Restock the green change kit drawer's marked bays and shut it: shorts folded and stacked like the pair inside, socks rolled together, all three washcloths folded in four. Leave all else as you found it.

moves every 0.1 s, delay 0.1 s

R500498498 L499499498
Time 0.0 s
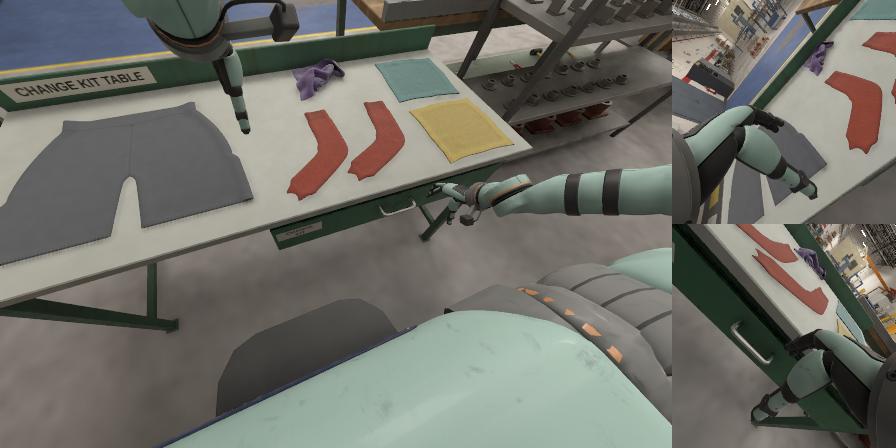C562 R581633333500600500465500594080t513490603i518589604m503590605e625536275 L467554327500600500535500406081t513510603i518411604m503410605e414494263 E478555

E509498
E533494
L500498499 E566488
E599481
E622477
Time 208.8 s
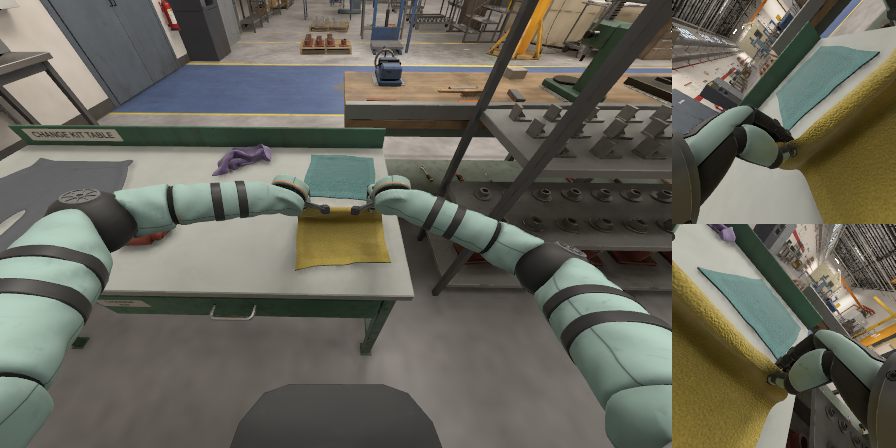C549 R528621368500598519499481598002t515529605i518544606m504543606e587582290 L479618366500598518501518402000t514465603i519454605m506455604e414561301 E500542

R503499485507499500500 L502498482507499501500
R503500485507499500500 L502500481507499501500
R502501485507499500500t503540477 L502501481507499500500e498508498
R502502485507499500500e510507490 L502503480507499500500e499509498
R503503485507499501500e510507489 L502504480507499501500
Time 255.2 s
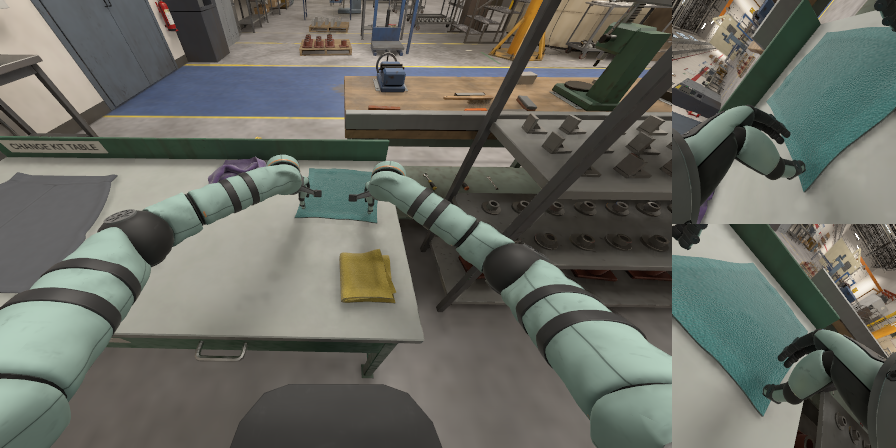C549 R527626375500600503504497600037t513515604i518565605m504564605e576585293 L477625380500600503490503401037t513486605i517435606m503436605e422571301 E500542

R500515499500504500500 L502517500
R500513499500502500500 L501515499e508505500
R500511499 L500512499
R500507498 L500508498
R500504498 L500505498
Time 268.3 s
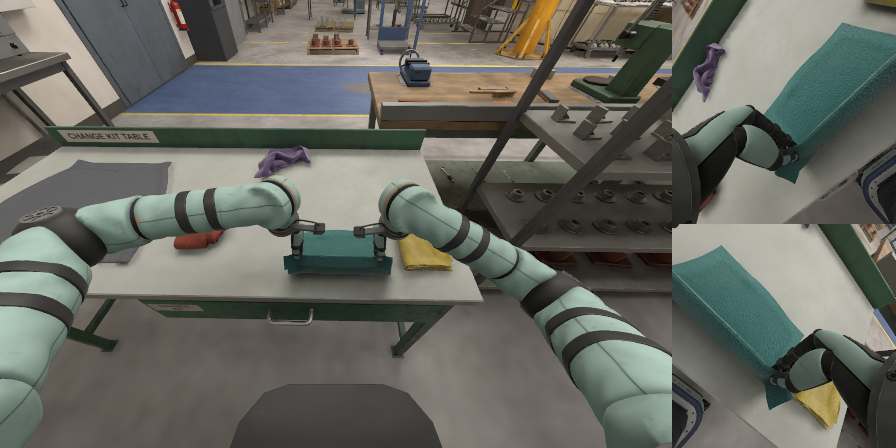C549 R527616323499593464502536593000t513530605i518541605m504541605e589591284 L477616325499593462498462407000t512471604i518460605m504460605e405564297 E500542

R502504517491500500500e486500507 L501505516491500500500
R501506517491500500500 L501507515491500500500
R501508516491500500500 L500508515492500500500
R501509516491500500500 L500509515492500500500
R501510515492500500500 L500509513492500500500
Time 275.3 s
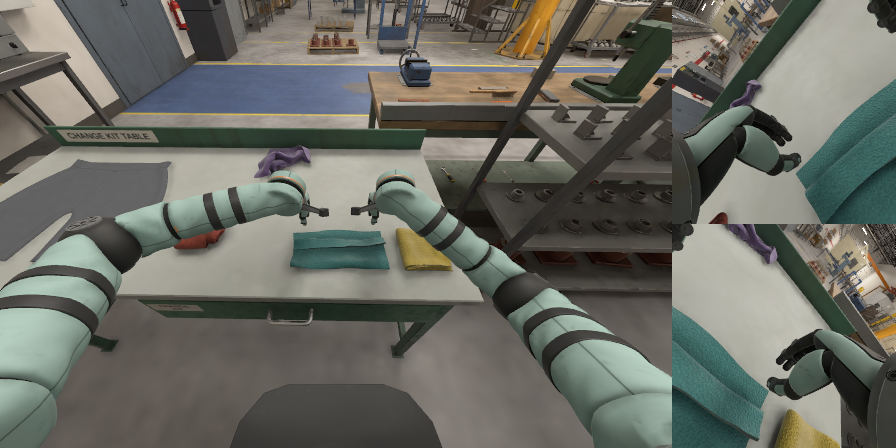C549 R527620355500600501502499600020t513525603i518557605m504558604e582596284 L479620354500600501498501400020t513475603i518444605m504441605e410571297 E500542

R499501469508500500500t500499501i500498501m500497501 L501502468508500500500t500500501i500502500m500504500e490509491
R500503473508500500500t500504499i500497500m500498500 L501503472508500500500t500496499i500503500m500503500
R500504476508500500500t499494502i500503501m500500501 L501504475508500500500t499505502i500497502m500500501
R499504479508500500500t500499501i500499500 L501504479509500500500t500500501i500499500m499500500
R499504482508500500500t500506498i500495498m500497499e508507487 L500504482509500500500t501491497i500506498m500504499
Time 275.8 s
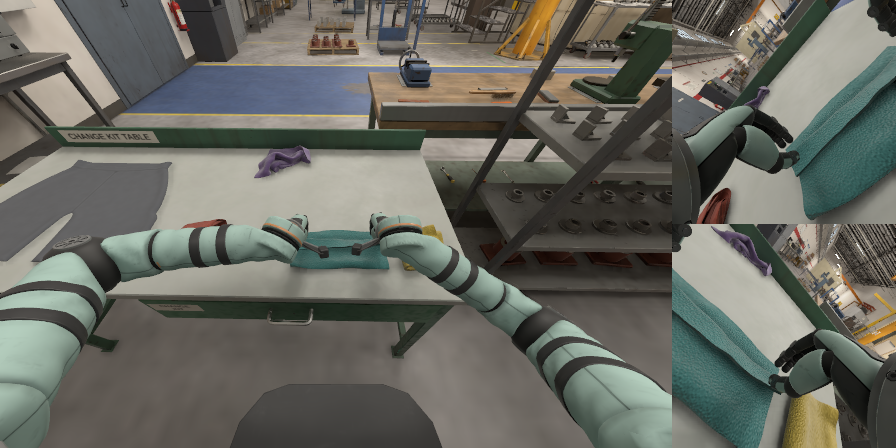C549 R527622339500598517502483598013t513529603i518553605m504555605e588605273 L479622339501598518498518402014t513472603i518447605m504444605e404577293 E500542

R500504486509500500500t500500501i500500501m500499500e508504490 L500504486508500500500t500501500i500502500m500504500
R500505490508500500500t500508498i500496499m500497499 L500506490508500501500t500494498i500504499m500502499
R500508494506500500500t499496501i500502501m500499500 L500508494507500500500t499505502i500498502m500500501
R500512497504500500500t500503499i500497499m500498500 L500511497504500500500t500499500i500501500m500501500e502506497
R500516499t500495502i500502501m500499501 L500515498502500500500t501490497i500507498m500505499e503505499
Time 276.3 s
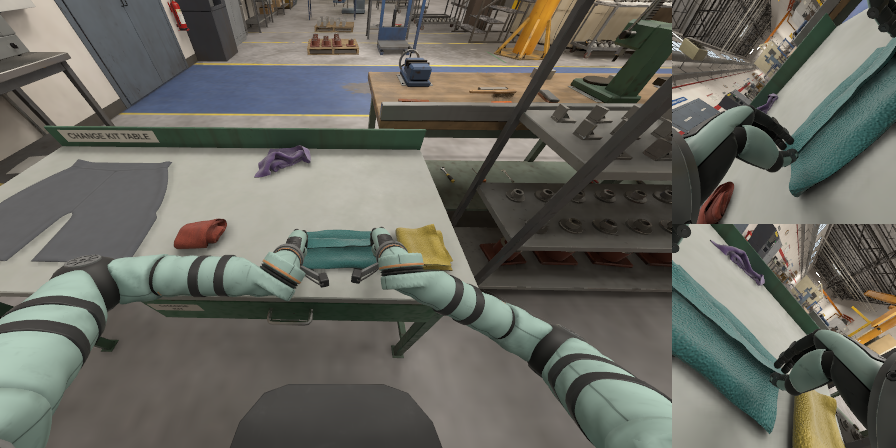C549 R526625333500595532502468595007t513532603i518550604m504553604e592608266 L479625333501594533498533406008t513469603i518450604m503447604e403584289 E500542

R500517500t500496501 L500518499t501500500i500502500m500501500e503506498
R500513500t500496501 L500514499t500505502i500498501
R500508499t500496500i500503500m500502500 L500508500499500500500t499511502i500493501m500496501
R500503500497500500500t500496500 L500503501496500500500
R500500503494500500500m500502500 L500499503493500500500t499507501i500497500
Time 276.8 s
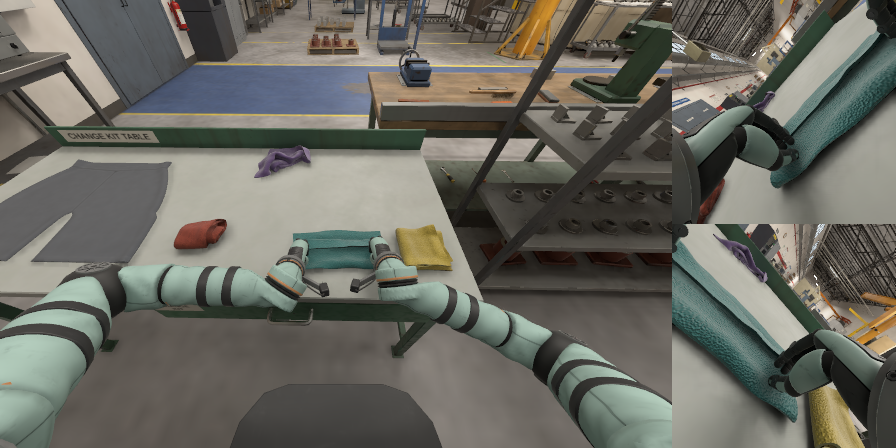C549 R526633333500594533502467594011t513528604i518552605m504552605e593609264 L479633333501594534498534406008t513470604i518449605m503448605e404587288 E500542

R500500504493500500500t500491501i500504500m500504500 L500499504493500500500t499511501i500495500m500496500
R500500504494500500500t500491501i500503500m500503500 L500500504494500500500t500510501i500497500m500497500
R500500504495500500500t500488501i500505500m500505500 L500499504495500500500t500514501i500494500m500495500
R500500503495500500500i500502500m500502500 L500499503495500500500i500497500m500498500
R500500503496500500500t500486501i500505500m500505500 L500500503496500500500t500516500i500494500m500494500
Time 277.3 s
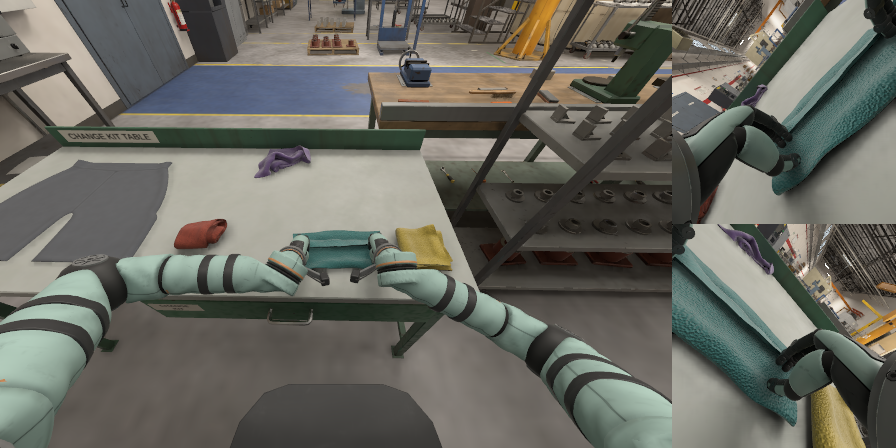C549 R526633335500597523502477597022t513523604i518557605m503557605e591608267 L479633335501597523498523403021t513477604i518443605m503443605e405584290 E500542

R500500503497500500500i500502500m500503500 L500500502497500500500t500512500i500497500m500497500
R500500502497500500500t501484500i500506500m500506500 L500500502497500500500t500516500i500494500m500494500
R500501502497500499500t501488500i500503500m500503500 L500500503497500500500i500496500
R500501502t501485499i500506500m500506500 L500500503498500500500t500515500i500494500m500494500
R500501502498500500500m500504500 L500501503498500500500
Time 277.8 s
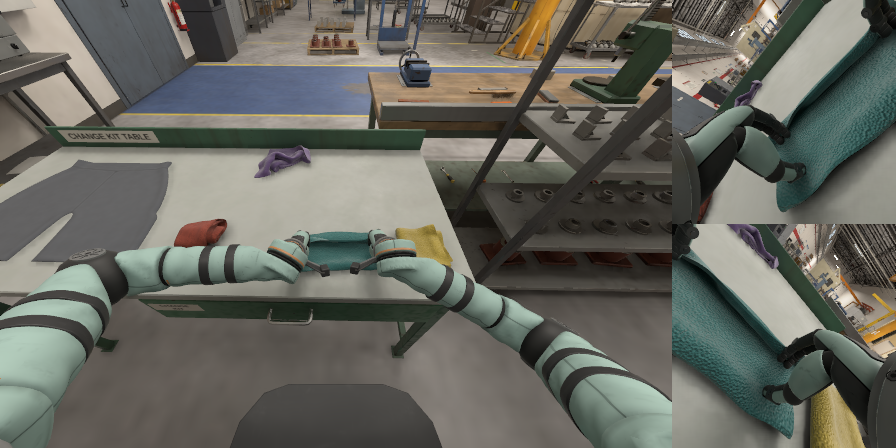C549 R526633337500599516502484599039t513512604i518564605m503564605e589607269 L479633337501599516498516401042t513490604i518436605m503436605e405582292 E500542

R500501502t500486499i500506500m500506500 L500501502t500512499i500494500m500494500
R500501503499500500500t500488499i500505500m500505500 L500501502499500500500t501510499i500494500m500494500
R500501503499500500500t500489499i500506500m500506500 L500501502499500501500t501509499i500494500m500494500
R500501502499500500500t500491499i500505500m500505500 L500501502499500501500t501507499i500495500m500494500
R500500502499500500500t500493500i500505500m500505500 L500500503499500500500i500496500m500495500e501496503
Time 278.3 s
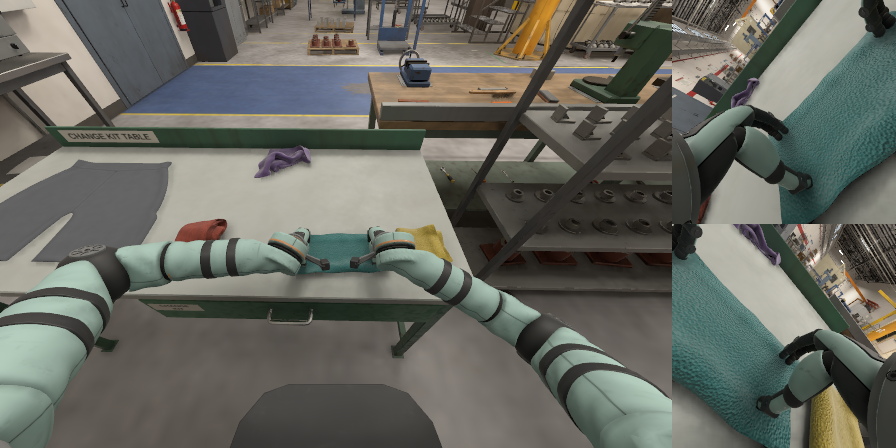C549 R527633339500599513502487599059t513499603i518571605m503571605e589606271 L479633338500599513498513401062t513503603i518427605m503428605e406581292 E500542

R500500502t500494500i500505500m500505500e501496504 L500500503t501505500i500495500m500495500e501496502
R500500502500500500500i500504500m500504500 L500500502500500500500i500495500m500496500
R500500502499500500500i500504500m500504500 L500500502m500496500
R500500502i500504500m500504500 L500500502500500500500t500502500i500496500m500496500
R500500502t501499500i500504500m500504500 L500500503499500500500t500501500i500496500m500496500
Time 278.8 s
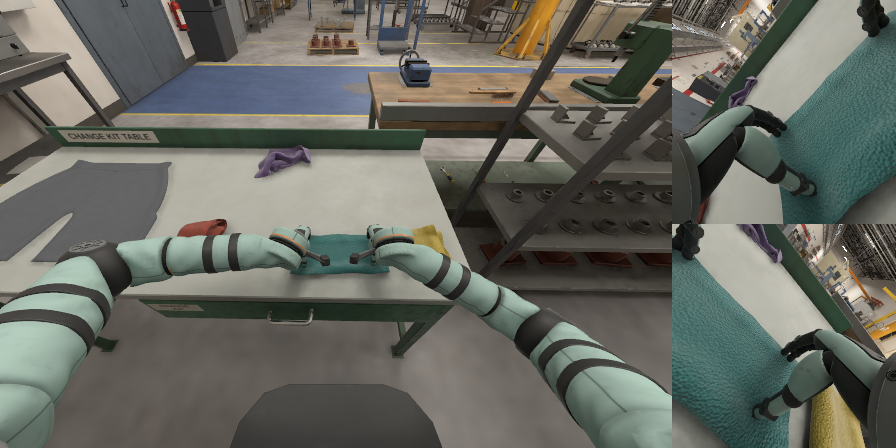C549 R526633340500599510502490599073t513492603i518578605m503578605e588605273 L479633340500599510498510401076t513509603i518420605m503421605e407579293 E500542

R500500502500500500500t501499501i500505500m500505500 L500500503t500502500i500495500m500495500
R500499503t501501501 L500499502t500499500
Rt501503501 L500499501
Rt500506502 Lt500496501
Rt500506502 Lt500495501
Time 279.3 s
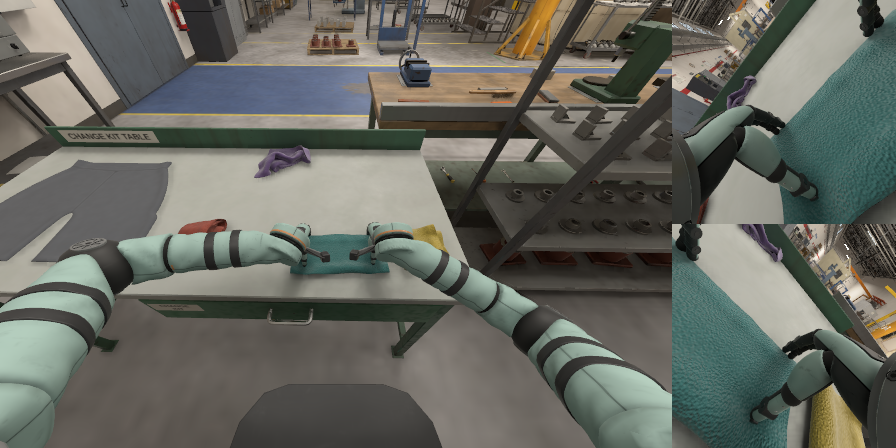C549 R526633342500600509502491600080t513489603i518585605m503584605e588604274 L479633341500600509498509400081t513512603i518414605m503415605e407578294 E500542

Rt500507502 Lt500494502
L500499500t500493502
R500496500t500506501 L500495500t500493502
R500490500t500505501 L500489500
R501481499t500504501 L500481500t500495501
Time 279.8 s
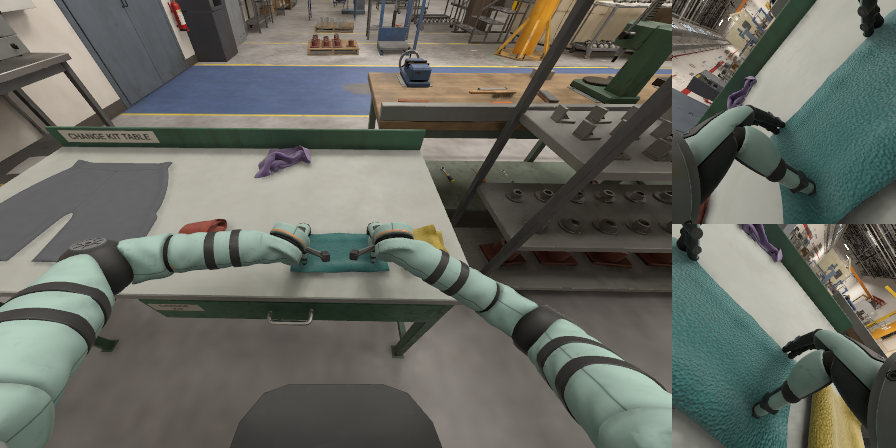C549 R526632342500600510502491600077t513495605i518585605m503584605e588604274 L479632342500600509498509400079t513506604i518414605m503415605e407578294 E500542

R500474498t499500500 L500475499t500501500
R500477498t500498500 L500477498t500503500
R500484499t500497499 L500484498t500504499
R500492500 L500492499
hold
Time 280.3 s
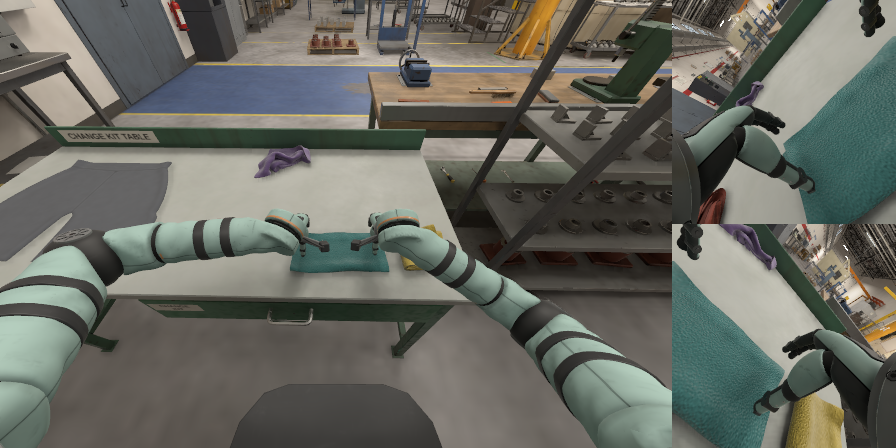C549 R527623342500599510502490599076t513496605i518585605m503584605e587602276 L479623341500600510498510400079t513506605i518414605m503415605e406574295 E500542

hold
hold
R500498498 L496494499i500501500
L491488500t500494502i500505501m500502500
L484480502t500498500i500503500e486483497
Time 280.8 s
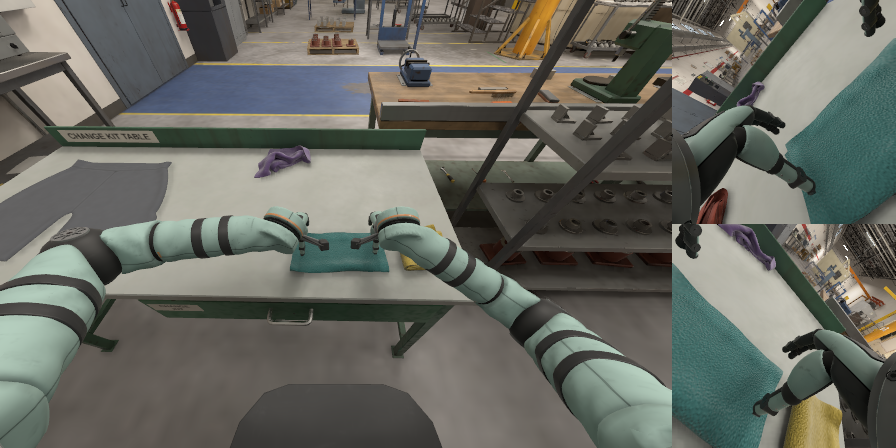C549 R527622342500600510502490599077t513495604i518585605m503584605e587602276 L478621342500600510498510400079t513507604i518415605m503415605e405573295 E500542

R499499499500499500500i500499500m500499500 L475473504t500496501i500503501
R498498499499498500500 L467470505499500500500t500485501i499510501m500505500
R497497499499496499500t500502500i500498500m500498500 L463470505t500499500i500504500
R494495499500493499500t500507501i500496501 L460473506t500496499i500501499m500505500
R491493499500490500500t500502500i500498500 L458477506t500502498i500501499m500505500
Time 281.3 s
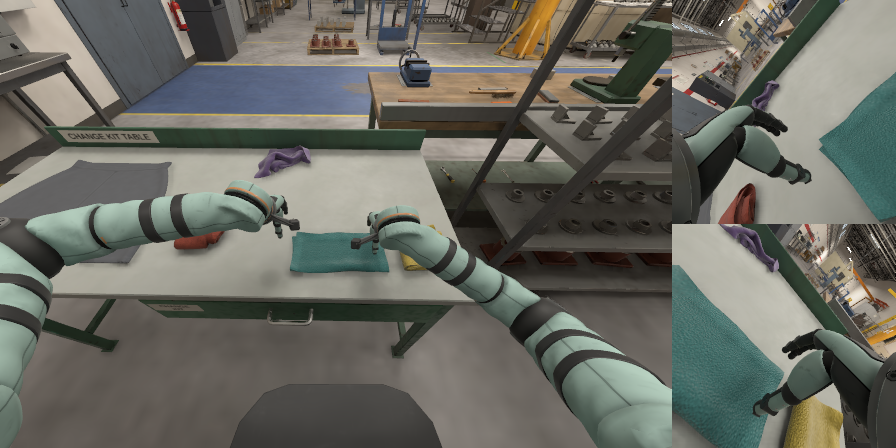C549 R526622342500600509499491600075t513495604i518583605m503583605e587602276 L464608345500600509498509400061t513495606i517425607m503420605e393561290 E500542

R489493499499487500500t500506501i500496501m500498500 L456481505t500495499m500505500
R487493499499485500500t500516501i499490501m500494500 L454482505t500498500i500504500m500505500
R486494499499484500500t500502500i500498500m500496500 L452484506t500496500i500504500m500505500
R486495499499484500500t500506500i500497500 L452487505t500496500i500504500m500505500
R486495500499485500500t500493499i500505499m500498500 L455490504t500497500i500504500m500505500
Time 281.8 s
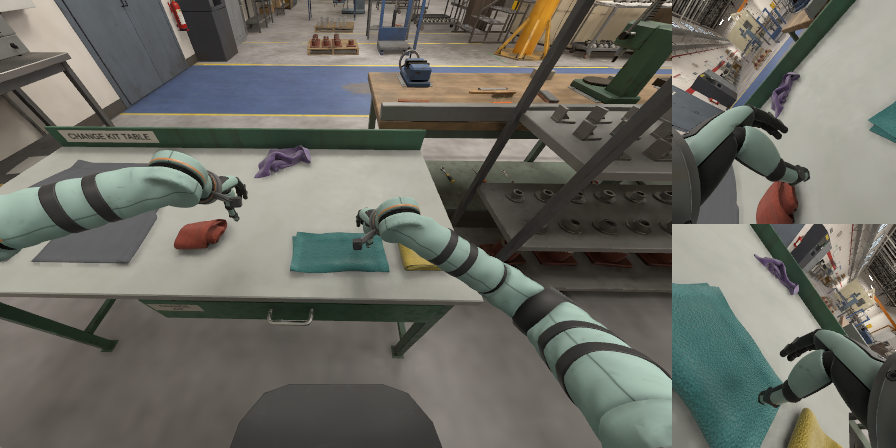C549 R519619342499600507474493596056t513508606i517575607m503578605e588598280 L438598349500600509498509400055t513494605i518427606m503427605e378551276 E500542

R486496500499485500500t500499499i500500499m500495500 L461493503t500497500i500504500m500505500
R485497499499485500500t500499499 L472496503t500497500i500505500m500505500
R485497499499485500500i500498500m500495500 L483498501t500496500
R485497499499484500500t500503500i500496500 L493498500t500496500i500503500
R484497499499484500500t500504500i500496500m500496500 Lt501484497i500511498m500506498
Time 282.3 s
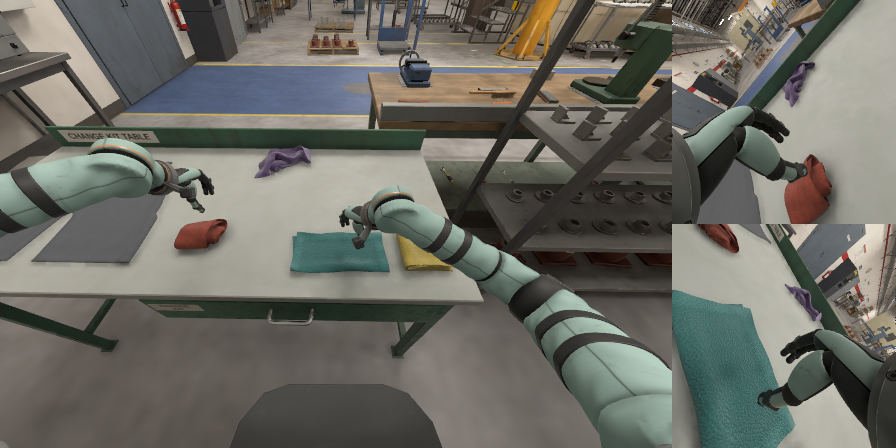C549 R511618342498600505447495585057t513505605i518576605m503573605e586594284 L420595351501600509498509400043t513489605i517433606m503434605e373547266 E500542

R484498499499485500500t500504500 Lt500499500i500502500m500501500
R484498499499485500500t500503500i500496500 Li500498500m500499500
R484498499499484500500t500505500i500496500m500498500
R483499498500484500500t501517498i500489499m500494499
R483501498500485501500t500501500i500499500m500499500
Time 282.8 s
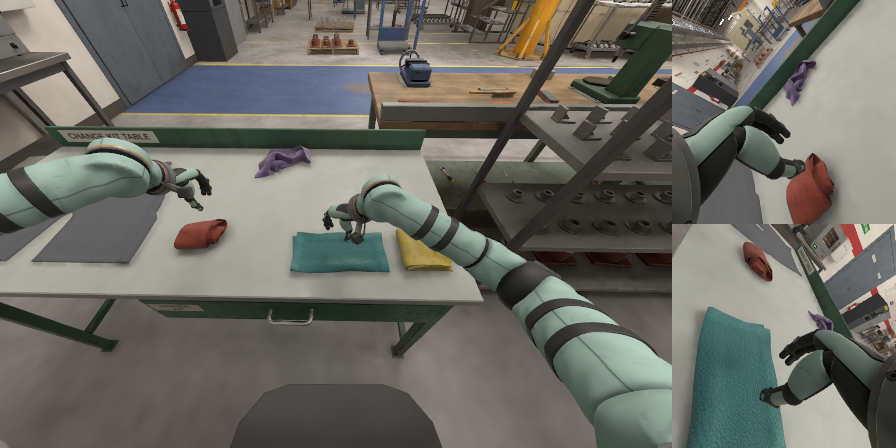C549 R501618342498600502424497564047t513510605i518570606m503569605e581590289 L419595351500600509498509400038t513486605i517435605m503435605e372546265 E500542

R483503498500485501500t499496500m500501500
R482503499500485500500
R481504499500484500500
R481505498500484500500
R481506498501485500500
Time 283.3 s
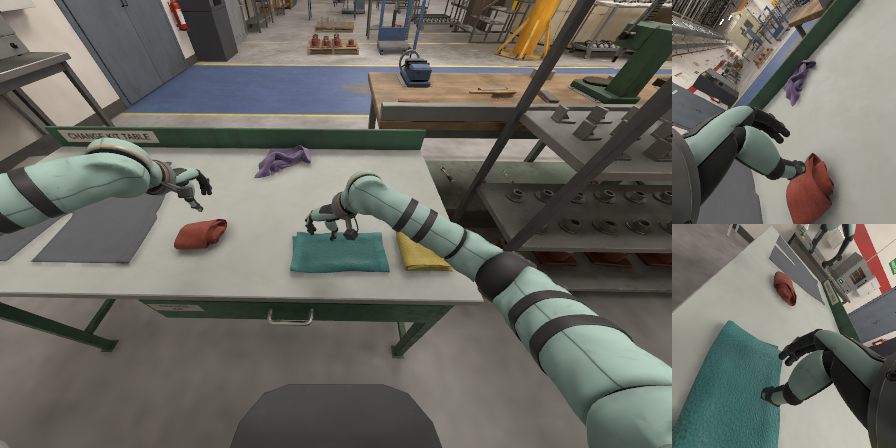C549 R491620342497600501408497539045t513510604i518569606m503568605e572589292 L419595351500600509498509400039t513487605i518434605m503435605e373546265 E500542

R481508498501485501500
R481508498500485501500
R483507498500486500500
R485506498500488500500
R489504498500492500500
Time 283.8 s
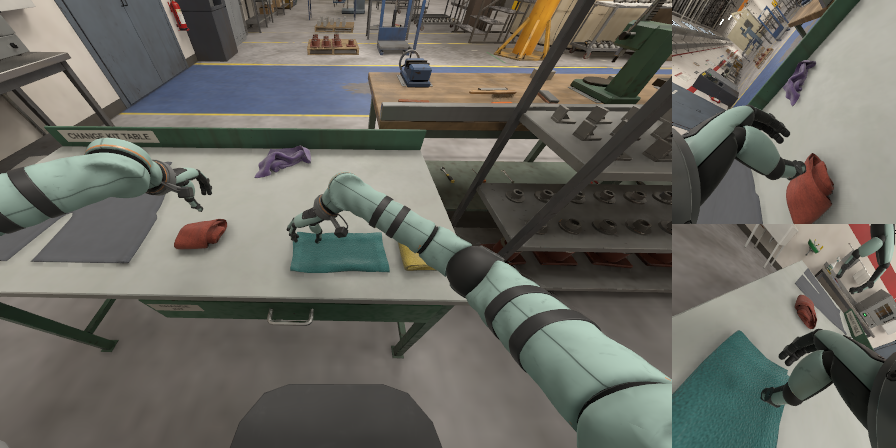C549 R480625342497600500401497511046t512510604i518569606m503569605e559588294 L419595351500600509498509400039t513487605i518434605m503435605e373546265 E500542

R494502499501495500500
hold
hold
hold
hold
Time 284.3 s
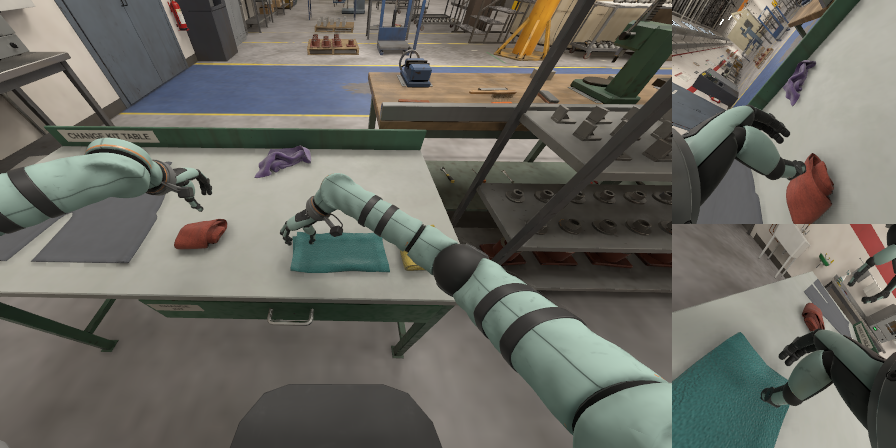C549 R476627342497600500400497502046t512510604i518569606m503569605e554587295 L420595351500600509498509400039t513487605i518434605m503435605e373546265 E500542

R501501499
R501503499m500501500
R502507500
R503511501t500499500i500501500
R503513501m500501500
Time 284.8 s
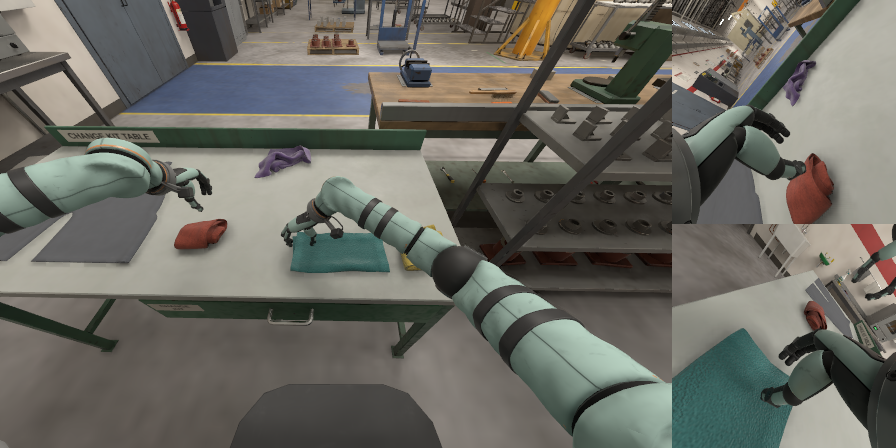C549 R477630342497600500400497502046t512510604i518569606m503569605e554588294 L420595351500600509498509400039t513487605i518434605m503435605e373546265 E500542

R503512501
R502509500
R502505500
Rt500499500
hold
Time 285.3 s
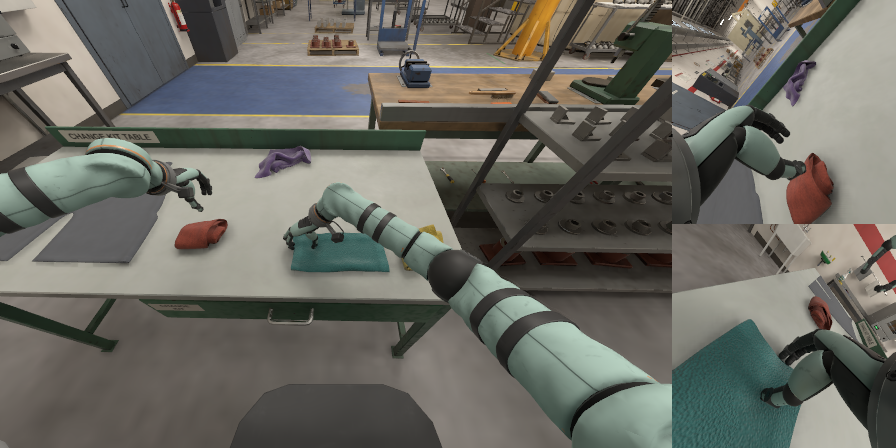C549 R477634344497600501400497502047t513510604i518570606m503570605e553589294 L420595352500600509498509400039t513487605i518434605m503435605e373547266 E500542

hold
hold
R502504499t499502501i500498500m500497500
Rt499505501i500495500m500495500
Rt499505500
Ri500495500m500495500
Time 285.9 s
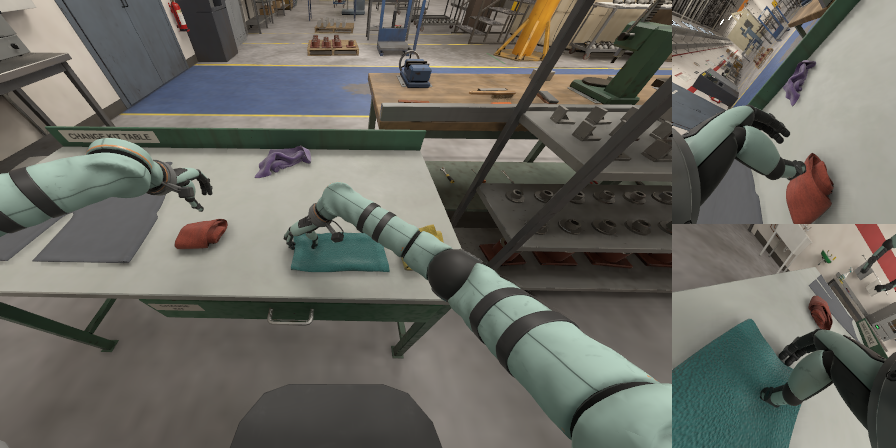C549 R477634344498600501400498502045t513510605i518568606m503568605e552589294 L420595352500600509498509400039t513487605i518434605m503435605e373547266 E500542

Ri500494500m500495500
Rt499505500m500495500
Ri500494500m500495500
Ri500494500m500495500
Ri500494500m500495500
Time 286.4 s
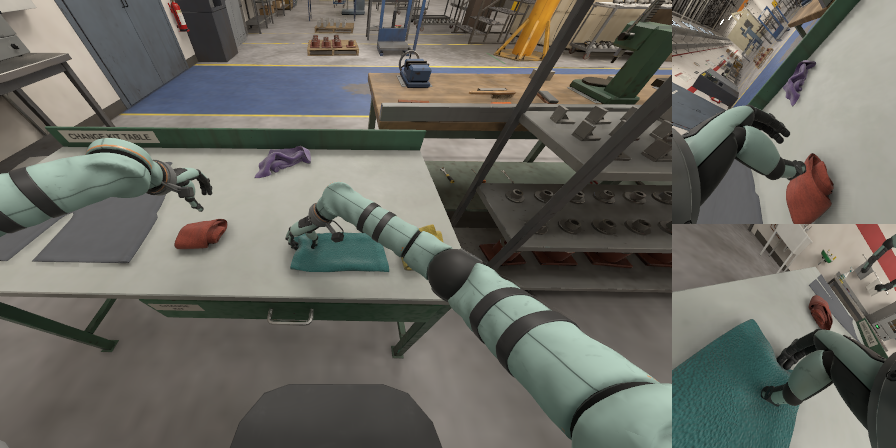C549 R477634344498600501400498502036t513512604i518560606m503560605e552589294 L419595352500600509498509400039t513487605i518434605m503435605e373547266 E500542

Rt500505500i500494500m500495500
Rt500506500i500494500m500495500
Rt500501500i500494500m500495500
Ri500493500m500495500
Ri500493500m500495500
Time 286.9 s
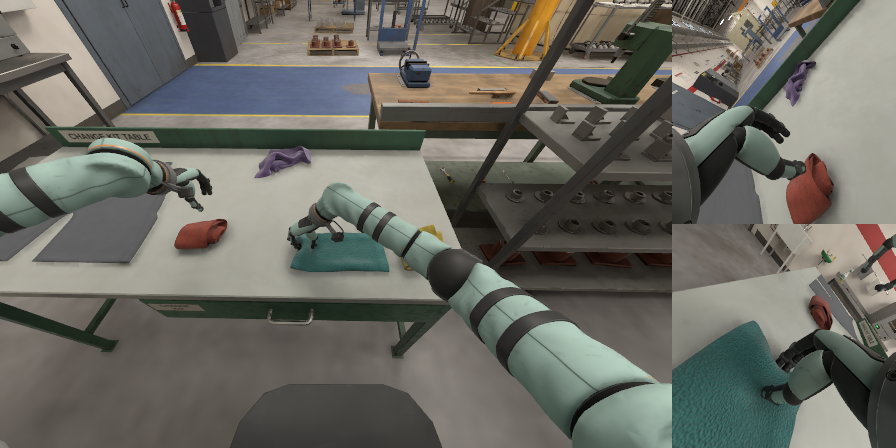C549 R477634344498600501400498502027t513512604i518551606m503553605e552589294 L419595352500600509498509400039t513487605i518434605m503435605e373547266 E500542

Ri500493499m500495500
Ri500493499m500495500
Ri500493498m500495500
Rm500495500
Rm500495500
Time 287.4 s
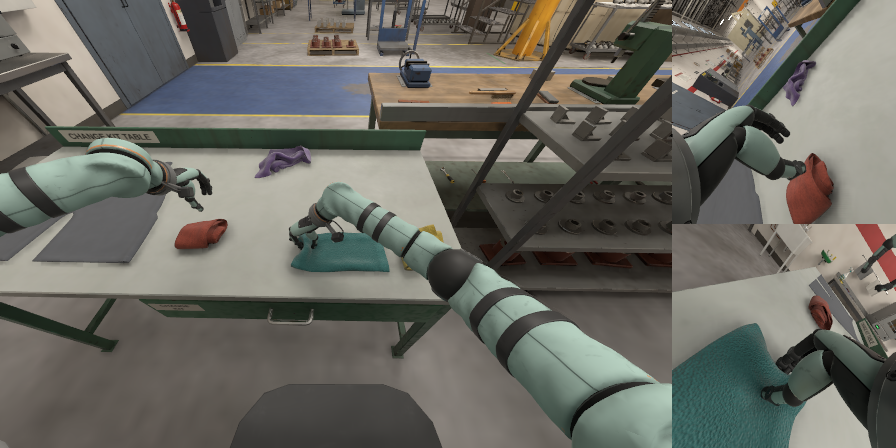C549 R477634344498600501400498502019t513511604i518541605m503546605e552589294 L419595352500600509498509400039t513487605i518434605m503435605e373547266 E500542

Rm500495500
Rt499505501i500502501m500499500
Rt501520497i499493497m500495497
Rt502535490i498483491m501491494
Rt504544482i496476485m501486492
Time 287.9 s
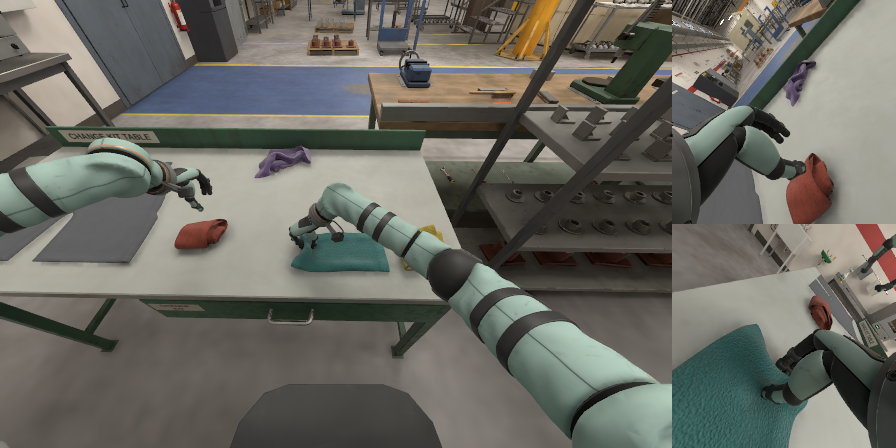C549 R477634344498600501400498502013t513514605i518539604m503540605e552589294 L419595352500600509498509400039t513487605i518434605m503435605e373547266 E500542

hold
Rt505539482i496478485m502487493
Rt505540482
Rt505541481
hold
hold
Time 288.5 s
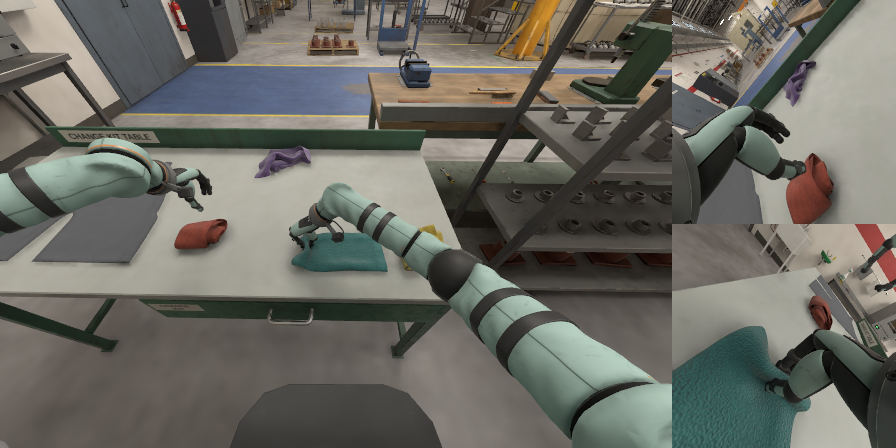C549 R477634344497600501400497502004t513520604i517536603m503538605e552589294 L419595352500600509498509400039t513487605i518434605m503435605e373547266 E500542

R501501498t505541480m502487492
R502497498499500502500
R504491499499500504500
R506484499500500505500
R507480498500500505500t505541480
R506480498500500505500
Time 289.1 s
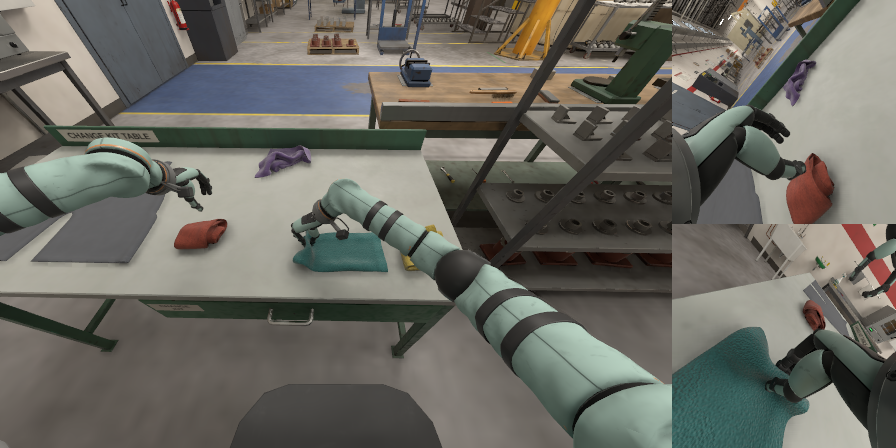C549 R479630343492600500400492502004t513521604i518536603m503538605e556590293 L420595351500600509498509400039t513487605i518434605m503435605e373546265 E500542

R505485499
R503491499500500502500
hold
R501498499
hold
hold
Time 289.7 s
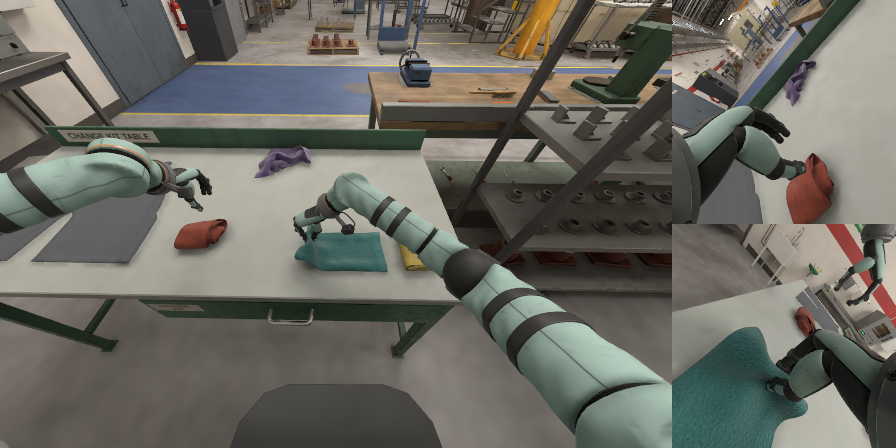C549 R480625343488599500401488502004t513521604i518537604m503538605e559589293 L419595351500600509498509400039t513487605i518434605m503435605e373546265 E500542

R503497498500500501500
R505494498500500502500
R507491499500500503500
R510489499500500505500
R514487499500500507500
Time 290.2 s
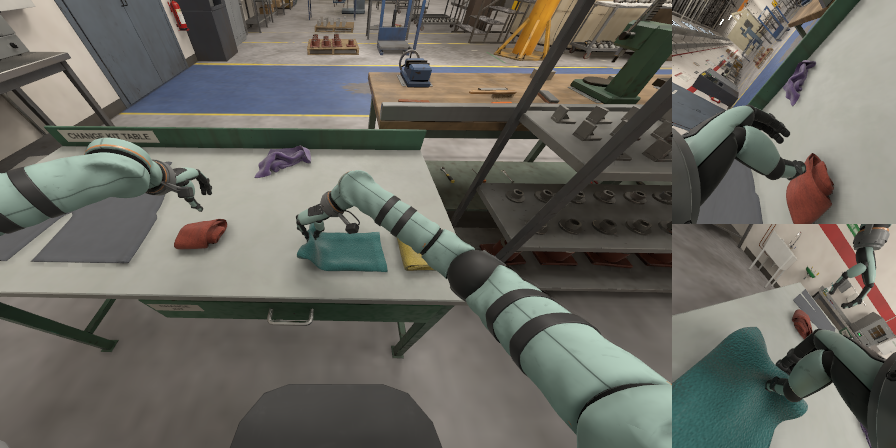C549 R482622343484599500401484502004t513521604i518537604m503539605e562590293 L420595351500600509498509400039t513487605i518434605m503435605e373546265 E500542

R516487499500500507500m502486491
R517489499500500507500
R518492499500500508500
R519493499500500508500
R520493499500500508500
